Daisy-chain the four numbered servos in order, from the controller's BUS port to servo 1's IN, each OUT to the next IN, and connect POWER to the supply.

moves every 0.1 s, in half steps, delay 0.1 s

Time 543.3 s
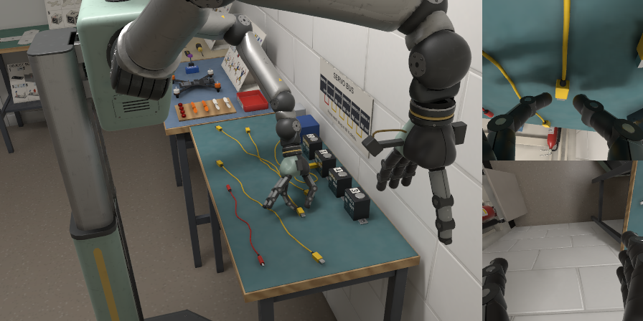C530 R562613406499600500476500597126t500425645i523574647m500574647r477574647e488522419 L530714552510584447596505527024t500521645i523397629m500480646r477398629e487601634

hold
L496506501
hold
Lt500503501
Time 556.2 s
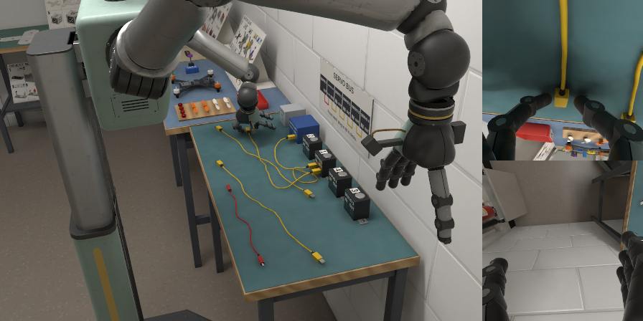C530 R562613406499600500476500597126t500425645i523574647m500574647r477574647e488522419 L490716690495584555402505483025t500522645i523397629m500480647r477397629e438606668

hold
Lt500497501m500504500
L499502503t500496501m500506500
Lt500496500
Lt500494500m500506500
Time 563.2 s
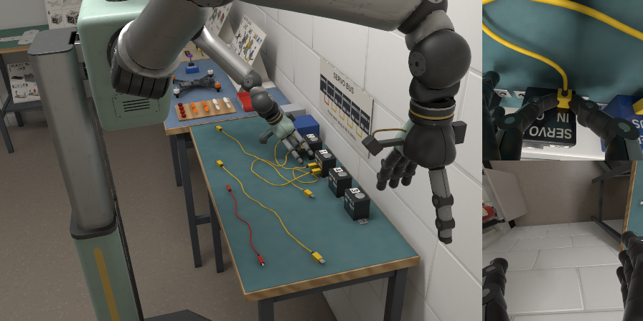C530 R562613406499600500477500597126t500425645i523574647m500574647r477574647e488522419 L536713640553584511477502597009t500516644i523422645m500489646r477422645e447604666

L496500501m500499500
Lt500500499
L496498501t500500499m500500499
L487484498t500502499m500499499e498484507
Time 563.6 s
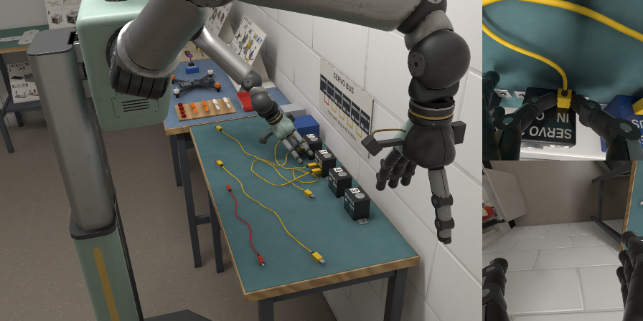C530 R562613406499600500476500597126t500425645i523574647m500574647r477574647e488522419 L536713640552585511477502597014t500518645i523422645m500487647r477422645e447604666

L474468498500498500500m500499499e486478513
L458464508500490500500t500502500
L445470519500478500500i500490495m500496500r500490495
L446484527499470498500t500500501i500486492r500486492
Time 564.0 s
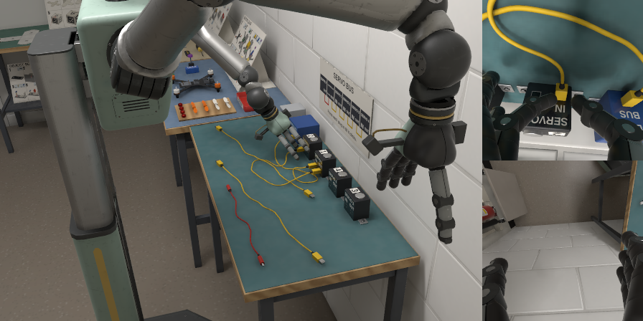C530 R562613406499600500476500597126t500425645i523574647m500574647r477574647e488522419 L531707640552585513474501597016t500519644i523422645m500486646r477422645e442600669

L450494534499466498500i500486492r500486492
L454498539500464500500i500487491r500487491
L454500539500464500500i500490493r500488491
L454500539499464498500i500492494r500491492
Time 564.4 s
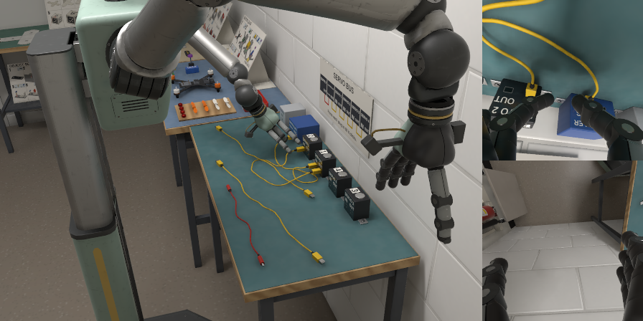C530 R562613406499600500476500597126t500425645i523574647m500574647r477574647e488522419 L519705647548584525451502587020t500520645i523408637m500482646r477407637e435599671

L454502537500464500500i500495496r500494495
L454502537500462500500i500496497
L456500538500464500500e496498501
L454500539500464500500e496498501
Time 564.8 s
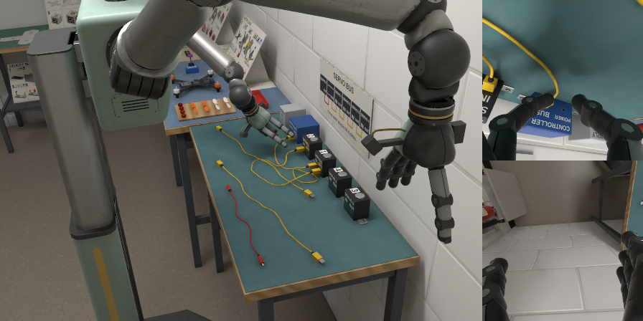C530 R562613406499600500476500597126t500425645i523574647m500574647r477574647e488522419 L510706656539584537429503570020t500520645i523400631m500482646r477398629e431599672

L454500539499462498500i500499499e496500501
L454502537500464500500
L454500539500464500500
L454502539500464500500
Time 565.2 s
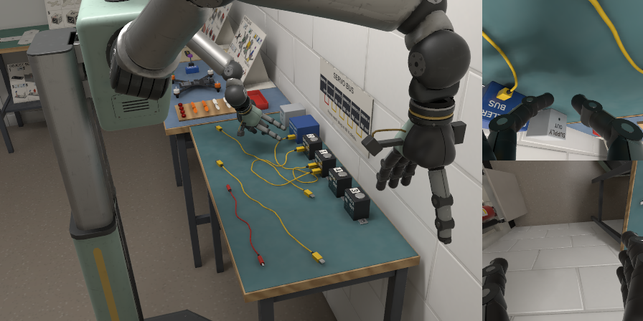C530 R562613406499600500476500597126t500425645i523574647m500574647r477574647e488523419 L499706665528584546412503548020t500520645i523398629m500482646r477398629e430598672

L454502539500462500500
L454500539500462500500
L454502539500464500500
L455502541500464500500
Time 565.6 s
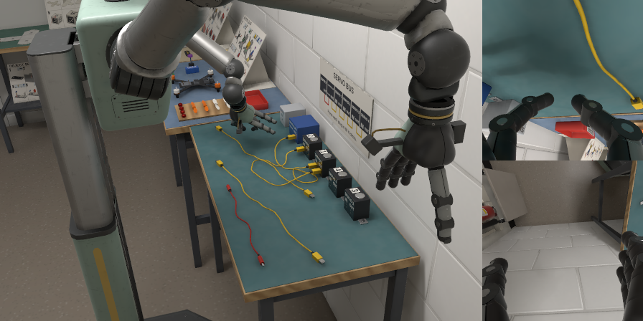C530 R562613406499600500476500597126t500425645i523574647m500574647r477574647e488523419 L490706673515584552403504522020t500520645i523397629m500482646r477398629e428599672

L456500538500464500500
L456500538500464500500
L454500539500462500500
L454502539502464499500
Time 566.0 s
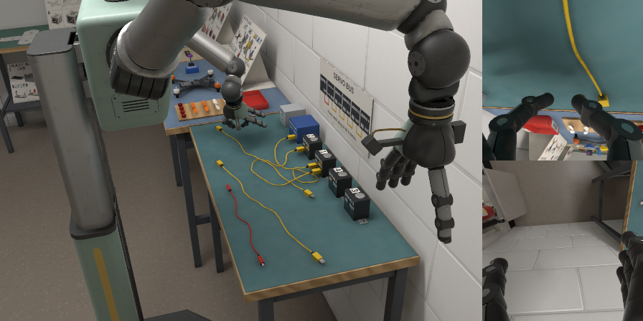C530 R562613406499600500476500597126t500425645i523574647m500574647r477574647e488523419 L480707682501584554400504495020t500520645i523397629m500482646r477398629e427599672

L455502541502464499500
L455500541500464500500
L455500541500462500500
L454500539500464500500
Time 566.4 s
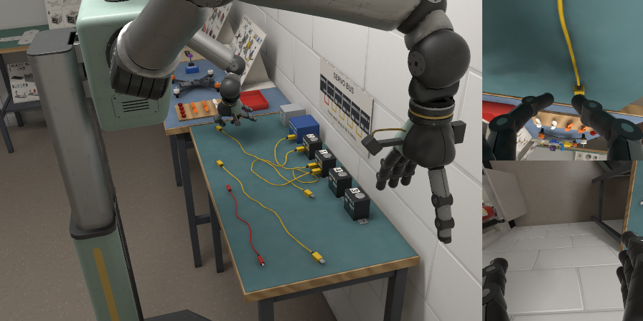C530 R562613406499600500476500597126t500425645i523574647m500574647r477574647e488523419 L470707690486584553405505468020t500520645i523397629m500482646r477398629e426599673

L459500535500468500500
L476498521500480500500
hold
L498498501
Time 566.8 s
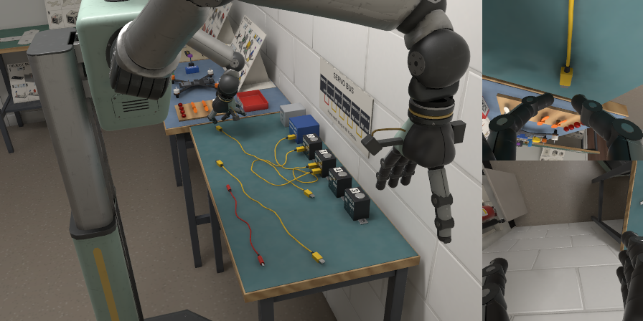C530 R562613406499600499476500597126t500425645i523574647m500574647r477574647e488523419 L462707697475584548415505447020t500520645i523397629m500482646r477398629e425599673

Le506496500
hold
hold
L496516499t500503500m500497500
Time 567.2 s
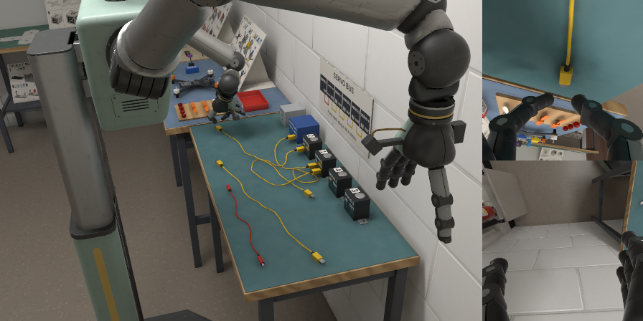C530 R562613406499600499476500597126t500425645i523574647m500574647r477574647e488522419 L462707698475584548415505447020t500520645i523397629m500482646r477398629e425598673

L494532500501500497500
L496534499
L496530501
L500524500
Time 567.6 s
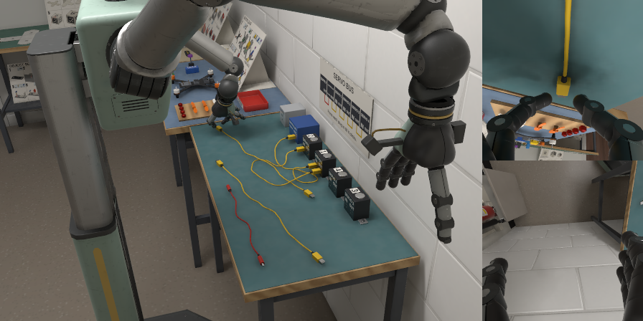C530 R562613406499600500476500597126t500425645i523574647m500574647r477574647e488522419 L461712698475584549415506447024t500522645i523397629m500480646r477398629e426601672

L497518499
L497508499
hold
Lt500501501
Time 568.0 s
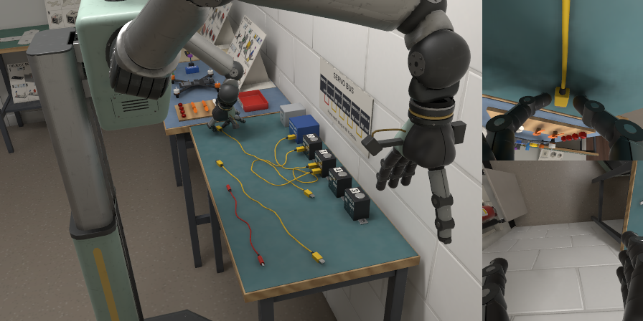C530 R562613406499600500476500597126t500425645i523574647m500574647r477574647e488522419 L461716698475584549415506447024t500521644i523397629m500479646r477398629e427603671

hold
Lm500501500
Lt500497501m500504500
L498504501
L499504503t500497501m500504501
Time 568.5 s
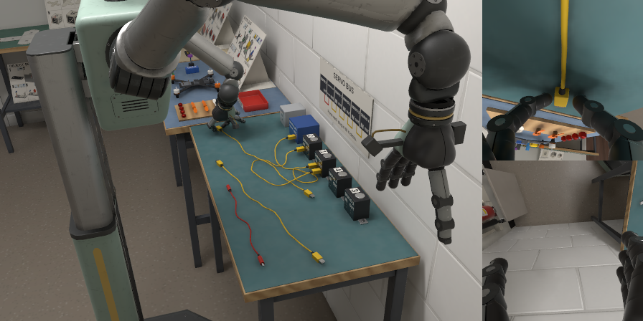C530 R562613406499600500476500597126t500425645i523574647m500574647r477574647e488523419 L461716698475584549415505447022t500520644i523397629m500481646r477398629e427603671

Lt500496500m500504500
Lt500495500m500505500
Lm500506500
Lt500495500m500505500
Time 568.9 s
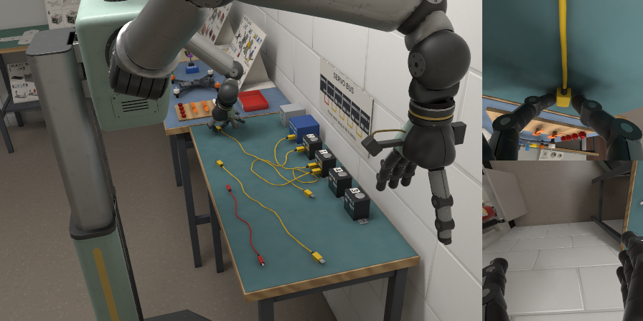C530 R562613406499600500476500597126t500425645i523574647m500574647r477574647e488523419 L460716697475584548415505447016t500519645i523397629m500486647r477398629e427603671

Lt500494500m500505500
Lt500493498i500501501m500510496
L499504504t500480491i500504504m500528484r500504504
L499488504t500468482i500506505m500542469r500506505
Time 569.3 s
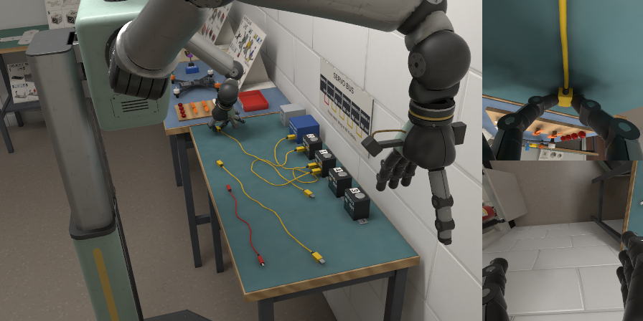C530 R562613406499600500476500597126t500425645i523574647m500574647r477574647e488523419 L460715697475584548415505447012t500519646i523398629m500489647r477398629e427603671

L503470501501502497500t500465478i500506505m500544464r500506505
L512456485502512499500t500467481i500506505m500543468r500506505
L524456466502524499500t500474486i500506505m500537475r500506505
L533470455501532497500t500480491i500507505m500530483r500507505
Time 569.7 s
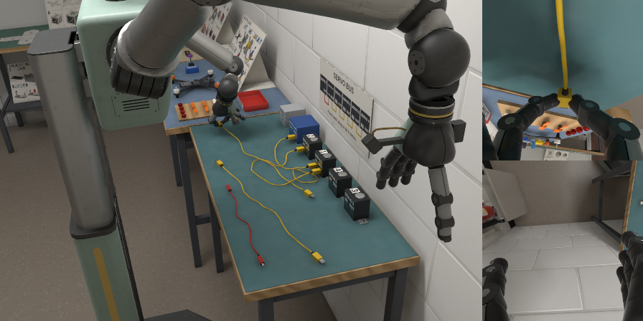C530 R562613407499600499476500597126t500425645i523574647m500574647r477574647e488522419 L463709696478584550412506453009t500516644i523404635m500490646r477404635e425600672

L536488452499536498500t500484494i500507505m500524488r500507505
L538496451499536498500i500505504
L540498450501536497500i500505503r500504502
L538498451501536497500i500502501r500501500e508500499
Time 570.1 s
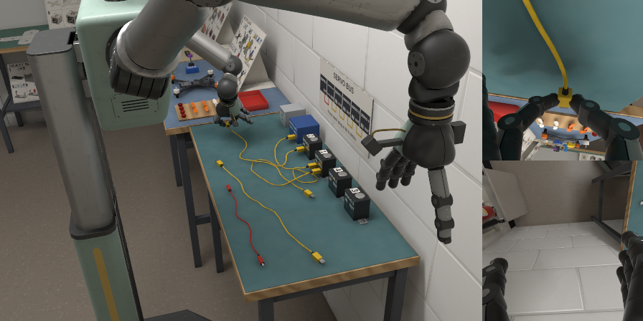C530 R562613406499600500476500597126t500425645i523574647m500574647r477574647e488522419 L472706685494584554403508477010t500517645i523411640m500489646r477411640e424598673

L538498451501538497500e506498500
L538498451499538498500t500483493i500496497r500503502e503498501
L538498451499536498500r500506503
L539498453499536496500t500481492m500527486r500505503
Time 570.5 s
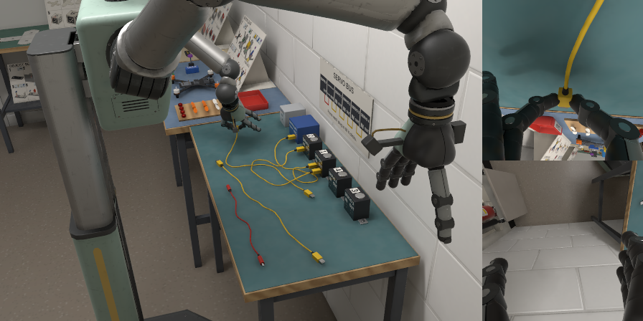C530 R562613406499600500476500597126t500425645i523574647m500574647r477574647e488523419 L481706675510584554401509506010t500517645i523417644m500489646r477414641e425598673

L539498453499538496500t500483493m500524488
L537496453499536498500t500482492m500527486r500502501
L539496453499538496500t500478489m500531481
L541496452499538496500t500479490m500531482
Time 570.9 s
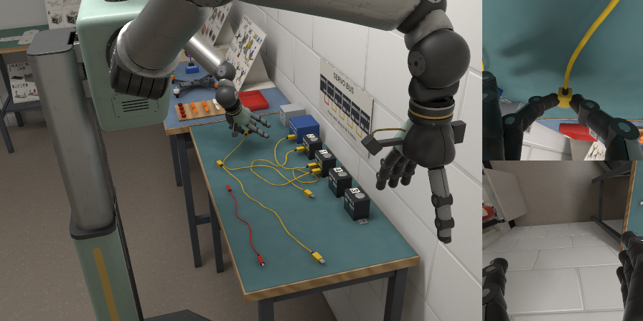C530 R562613406499600500476500597126t500425645i523574647m500574647r477574647e488523419 L490706664526584548406510533010t500517645i523417644m500489646r477418644e425598673

L539496455499536496500r500502500
L539498453499538496500r500502501
L539498453499538498500t500482492i500495497m500527485r500503501
L539496455499538498500t500479490m500531481e516498499
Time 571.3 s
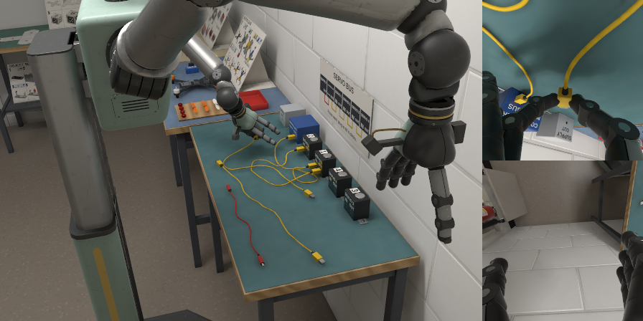C530 R562613406499600500476500597126t500425645i523574647m500574647r477574647e488523419 L500706654540583539419512558009t500516644i523417644m500489646r477421645e425598673

L539496455497536497500m500531482r500503501
L539498453497536497500t500484493m500524487
L539498453497538499500
L539498455499538498500r500499500
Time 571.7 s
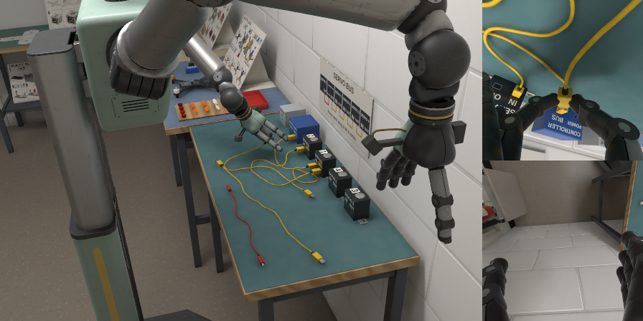C530 R562613406499600500476500597126t500425645i523574647m500574647r477574647e488523419 L509705643550583525438514577010t500516645i523414642m500489646r477424646e428598673

L541498454499538498500m500525487
L541498454497538499500
L544502457500536500500
L550514466505530502500e554512484
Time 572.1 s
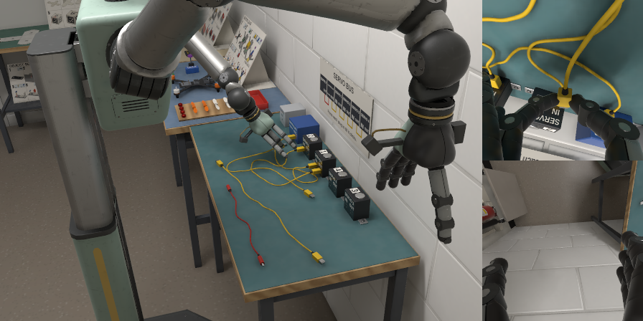C530 R562613406499600500476500597126t500425645i523574647m500574647r477574647e488523419 L519705633555583509462515591010t500516645i523413642m500489646r477422645e432599672

L557524474511524502500
L549528489516514503500
L534528501516504503500
L518516504510500503500
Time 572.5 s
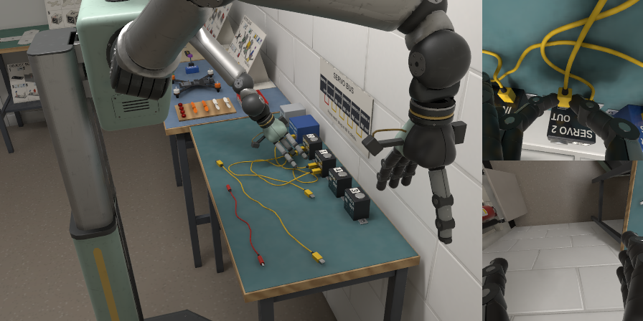C530 R562613406499600500476500597126t500425645i523574647m500574647r477574647e488523419 L530711629554584508476506597010t500516645i523413642m500489646r477422646e444603667

hold
hold
Lt500480491i500499499m500529483
Lt500484493i500496497m500525487r500498499
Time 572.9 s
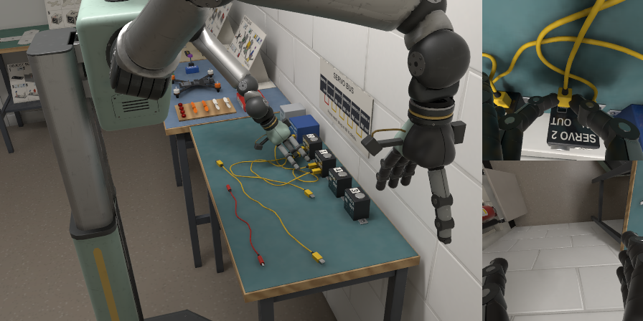C530 R562613406499600500476500597126t500425645i523574647m500574647r477574647e488523419 L532712629553584511476503597010t500516645i523413641m500489646r477422646e447605665

Li500492495r500486492
Lr500480488
Li500493494r500481487
Li500490491r500485488
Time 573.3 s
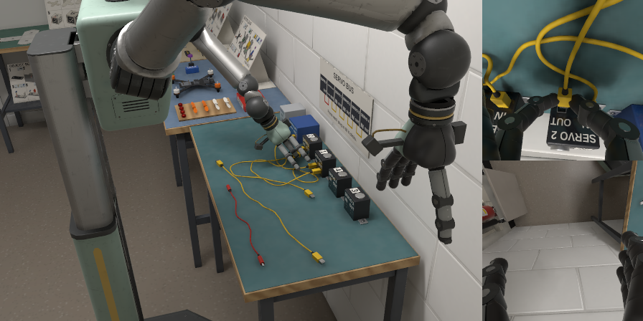C530 R562613406499600500476500597126t500425645i523574647m500574647r477574647e488523419 L532712629553584511476503597010t500516645i523407637m500489646r477408638e447605665

Li500490491
hold
hold
Li500498499
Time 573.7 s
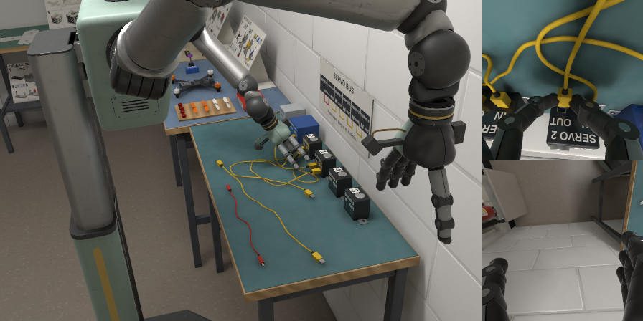C530 R562613406499600500476500597126t500425645i523574647m500574647r477574647e488523419 L532712629553584511476503597010t500516645i523398629m500489646r477397628e448605665

hold
hold
L505498502498504501500
L510498505494508502500
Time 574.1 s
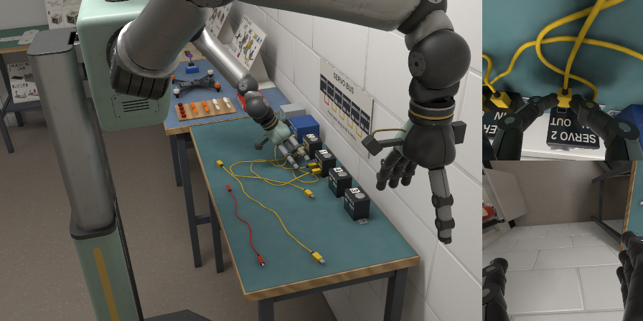C530 R562613406499600500476500597126t500425645i523574647m500574647r477574647e488523419 L532712629553584510477503597010t500516645i523396628m500489646r477397628e448605665

L512498504494506502500
L510498505496504501500
L512498504
L514498504
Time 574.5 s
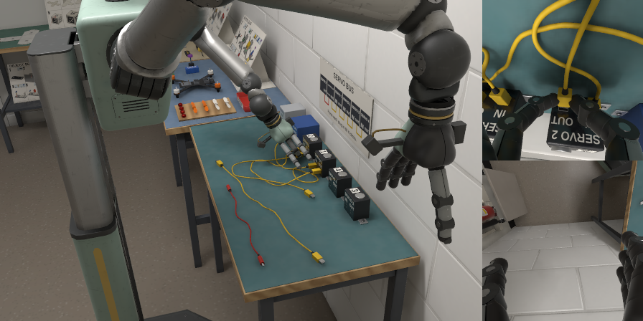C530 R562613406499600500476500597126t500425645i523574647m500574647r477574647e488523419 L535712630552585506480506598010t500516645i523396628m500489646r477397628e448604665

L513498502
L514498504
L517498507
L519498506
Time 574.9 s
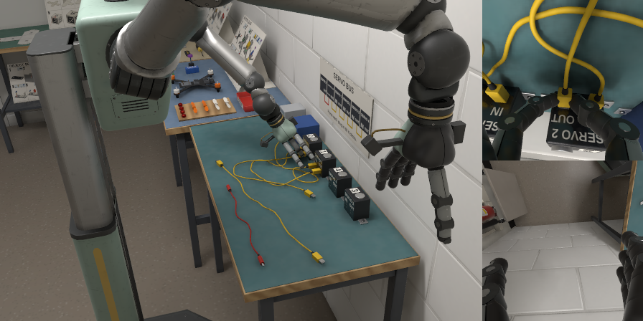C530 R562613406499600500476500597126t500425645i523574647m500574647r477574647e488523419 L537712631552585505481506598010t500516645i523396628m500489646r477397628e450604664

L522498507
L524498509
L523496507
hold
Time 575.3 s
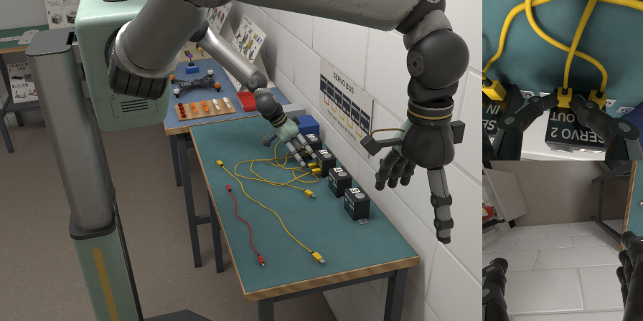C530 R561613406499600500476500597126t500425645i523574647m500574647r477574647e488523419 L539713631551586505481506598010t500516644i523396628m500489646r477397628e451605664

hold
L501500502
L489500499
L487502500
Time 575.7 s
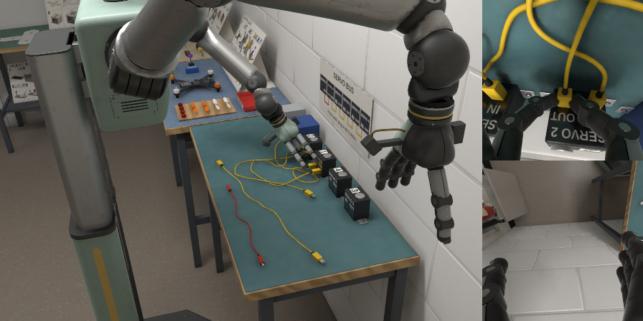C530 R562613406499600500476500597126t500425645i523574647m500574647r477574647e488523419 L539712631552585505481506598010t500516644i523396628m500489646r477397628e451605664

Le502498499
hold
hold
L496500501t500488495m500519491
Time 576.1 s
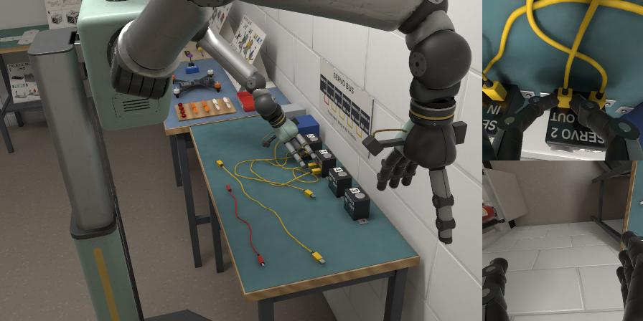C530 R562613406499600500477500597126t500425645i523574647m500574647r477574647e488522419 L539713631553585505481506598010t500517644i523396628m500489646r477397628e451604664

L499500503t500496499m500507498
Lt500501500m500499500
hold
Lt500501500
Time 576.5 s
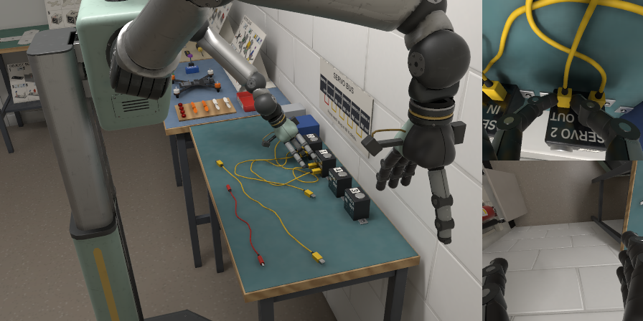C530 R562613406499600500476500597126t500425645i523574647m500574647r477574647e488522419 L538712631552585505481506598013t500518645i523396628m500487647r477397628e451604664

L496498501t500501500m500500499
L487484500t500503500m500498500
L477470495500502500500t500504500
L474464479500510500500t500502500m500499500
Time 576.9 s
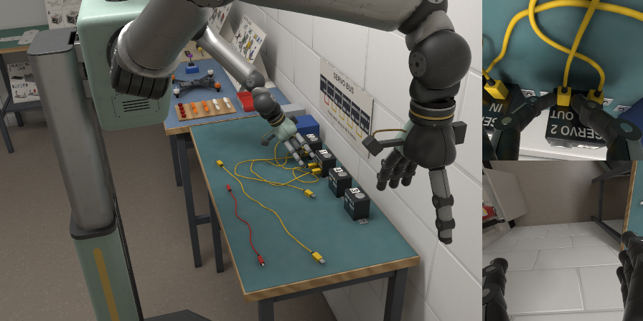C530 R562613406499600500476500597126t500425645i523574647m500574647r477574647e488522419 L537710631552585505481506598016t500519645i523396628m500486647r477397628e450603665

L474470462500522500500m500497500r500500501
L486484452499530498500t500499500i500501501
L497494448499534498500r500501501
L503500446500536500500e521498493
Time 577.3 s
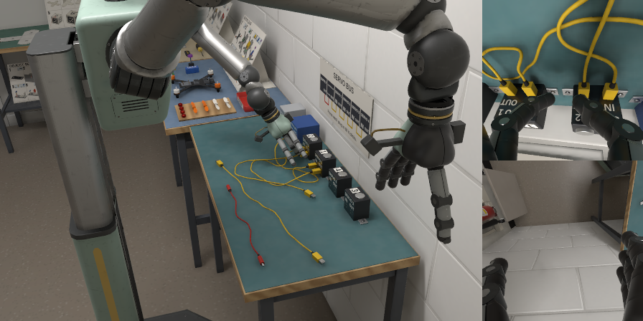C530 R562613406499600500476500597126t500425645i523574647m500574647r477574647e488522419 L533706622553585496498506600020t500521645i523397628m500483647r477396628e446600667

L505500446500536500500t500499500e525496492
L503500446499536498500e524500490
L501500447499538498500
L501502447500538500500
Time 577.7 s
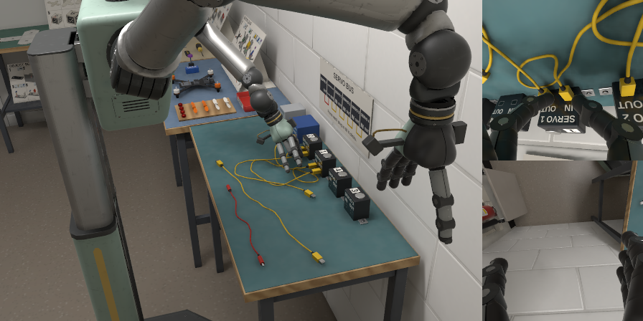C530 R562613406499600500476500597126t500425645i523574647m500574647r477574647e488523419 L534706610550585482525506597020t500520645i523397629m500482647r477398629e451600666

L503500448500536500500
L505500447499536498500
L503500446499536498500
L503502446500536500500
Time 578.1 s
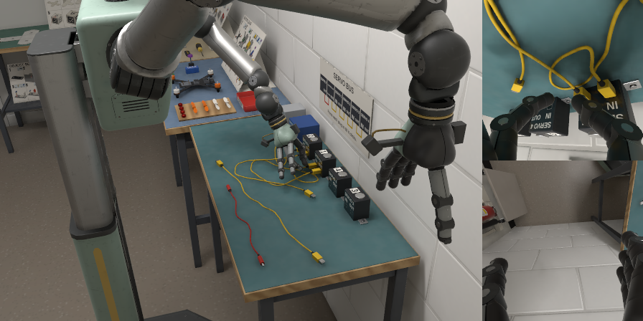C530 R562613406499600500476500597126t500425645i523574647m500574647r477574647e488523419 L535706598544584469551505586019t500519645i523397629m500482647r477397629e457601662

L503502446500536500500
L503500448499536498500e543496472
L503500446499536498500
L503500448500536500500
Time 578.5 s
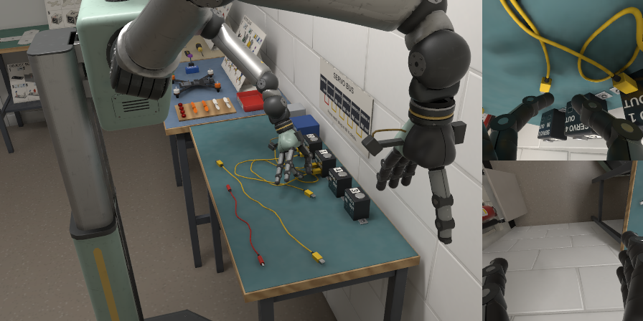C530 R562613406499600500476500597126t500425645i523574647m500574647r477574647e488523419 L536707586534584458573505569019t500519645i523397629m500482647r477397629e465601658

L502500451498534501500
L502498470498520501500
L499498492500506500500
hold
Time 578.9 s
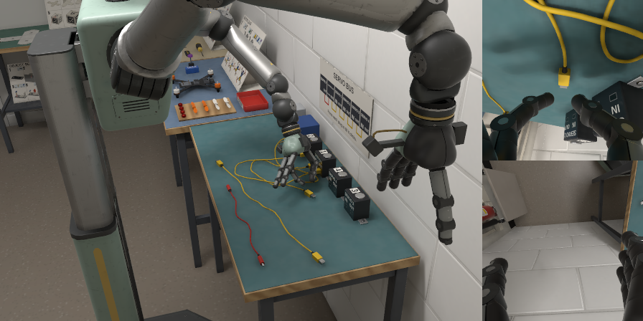C530 R562613406499600500476500597126t500425645i523574647m500574647r477574647e488523419 L537707577525584451585506553019t500519645i523397629m500482647r477397629e472601652

hold
hold
L498500501
L499508498500498500500t500503500m500497500
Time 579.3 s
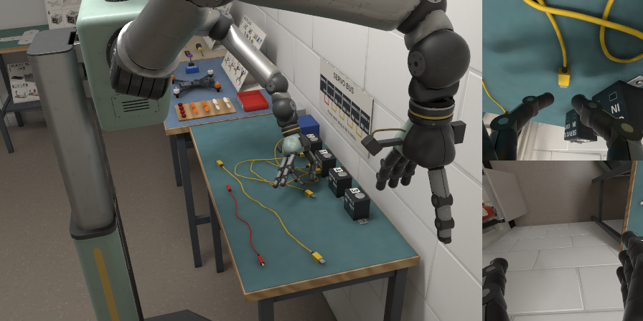C530 R562613406499600500476500597126t500425645i523574647m500574647r477574647e488522419 L537707577525584452585505553019t500519645i523397629m500482647r477397629e472601652

L502524493500494500500
L501534491500492500500
L498532494
L498526501
